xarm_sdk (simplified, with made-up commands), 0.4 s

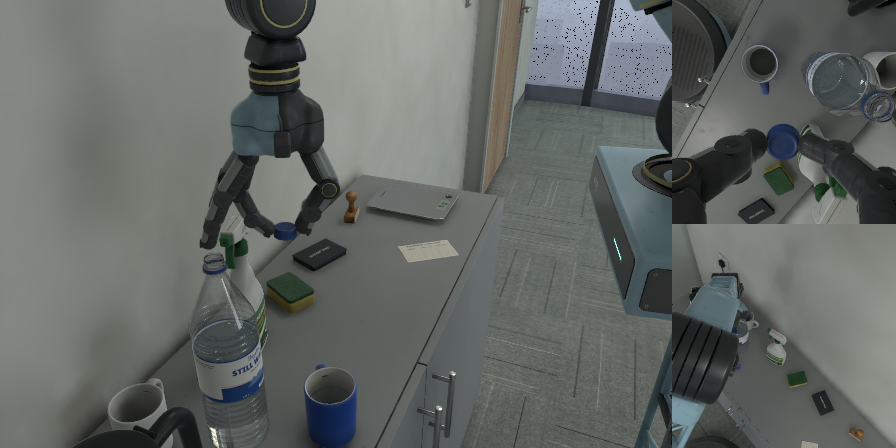R 598 199 356, 1 2 -100, 94 35 1, 25, tips 0 -26 175, 30 97 176, 0 22 177, -30 96 176. Camera 352 817 706, 24 -85 -48, -97 -26 -3
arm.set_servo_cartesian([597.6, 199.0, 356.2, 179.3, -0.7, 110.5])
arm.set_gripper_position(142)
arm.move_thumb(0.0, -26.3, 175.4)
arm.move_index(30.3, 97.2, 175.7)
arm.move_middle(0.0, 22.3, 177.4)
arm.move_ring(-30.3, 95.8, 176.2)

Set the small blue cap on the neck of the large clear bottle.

arm.set_servo_cartesian([656.7, 246.4, 394.3, 179.9, -0.1, 156.8])
arm.set_gripper_position(59)
arm.move_thumb(0.0, -15.7, 171.7)
arm.move_index(30.3, 97.6, 175.6)
arm.move_middle(0.0, 6.6, 171.6)
arm.move_ring(-30.3, 95.7, 176.3)
